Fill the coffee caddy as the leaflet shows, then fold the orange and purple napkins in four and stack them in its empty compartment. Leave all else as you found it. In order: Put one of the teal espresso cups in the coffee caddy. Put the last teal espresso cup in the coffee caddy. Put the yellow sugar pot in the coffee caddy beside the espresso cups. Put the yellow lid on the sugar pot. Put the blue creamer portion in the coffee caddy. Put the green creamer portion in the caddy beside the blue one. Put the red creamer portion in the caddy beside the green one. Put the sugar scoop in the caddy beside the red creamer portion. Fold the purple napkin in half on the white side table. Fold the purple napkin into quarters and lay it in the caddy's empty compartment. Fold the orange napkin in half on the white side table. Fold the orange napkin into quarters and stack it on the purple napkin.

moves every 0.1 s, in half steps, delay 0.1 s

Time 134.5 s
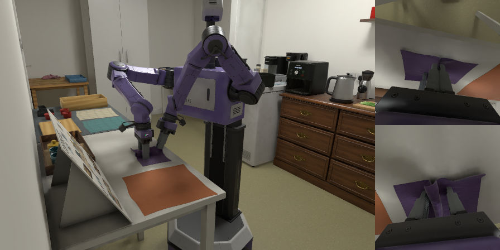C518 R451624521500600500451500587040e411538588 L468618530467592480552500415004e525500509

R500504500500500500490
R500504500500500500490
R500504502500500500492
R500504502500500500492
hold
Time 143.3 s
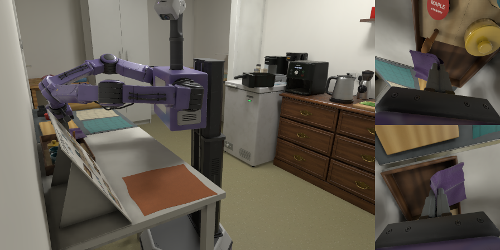C518 R347606558513599508585485550007e392532617 L356605543492591540414515450004e433545480

R448556473488500523500 L452556472487498521500e496530513
R457550477487500521500 L459550477487498521500
R464542480489500518523 L466542482489498518526
R477528488 L477528488
L489514494
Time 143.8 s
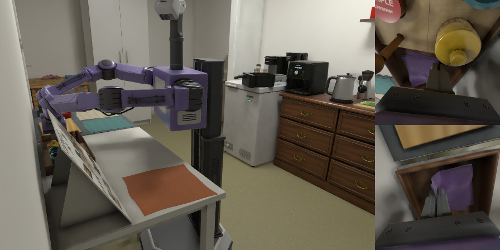C518 R337618553500600500586500551011e390539613 L346616537480592533414499449006e432551483

R496506499499500504500
R500502500
hold
hold
R493500497495500507500 L495500497496502509500
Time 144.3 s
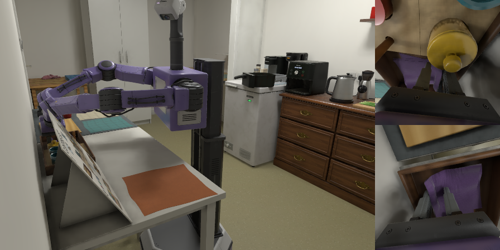C518 R336619552497600498586504550030e390539613 L345618536477592531414496449030e432552484

R488500492491500516500 L489500494491502516500
R484498489487500521500e501494530 L484500491488500523500
R484494489486500523500 L484496491488500523500
R486478492489500516500 L488480492491500516500
R493460497 L493460495
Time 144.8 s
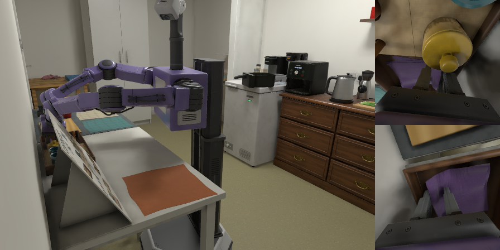C518 R334619551487599493585515550030e390539617 L343618535468591526415485450030e433549482

R505438503500500500500 L507436503500500500500
R520422511503500495500 L520420511503500495500e506460487
R541416523508500488500 L541414523508500488500e509458482
R559416534511500482500 L559418532509500482500e513456481
R569424547513500479500 L572424538504498475500e511452494
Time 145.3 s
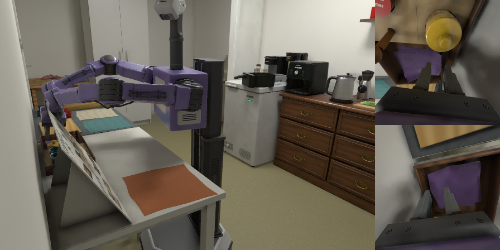C518 R335608552486599492585517550030e392532621 L345606536467591526415484450030e434542479

R577430553513500479520 L584434538497498470520e509448504
R582446561511500482500 L595448540488498470500e510448510
R589460563508500486500 L603462541485500472500
R595476564504500491500e531476582 L607480542480500477500
R599488566503500493500e534484587 L611492539478500480500
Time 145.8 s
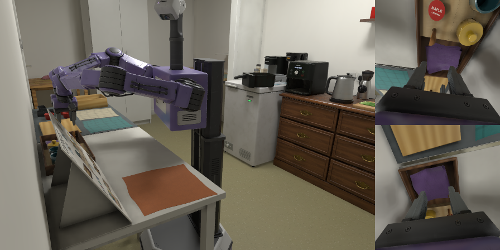C518 R350595562497600499586503550050e397522631 L361593543484596523414498449050e436531479

R601496565e536492589 L613500541476500482500
R597500564 L613504539475500484500
R585500556 L599506533475500484500
R567500547 L581504522475500486500
R542502531 L553504513482500489500
